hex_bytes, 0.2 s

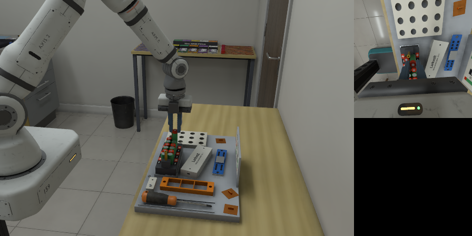R -5 505 994, 0 100 0, 99 0 -15, 17. Base. Camera 1440, 0 42 91, 100 0 0

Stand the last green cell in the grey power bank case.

80180282E800800800E1E800800800
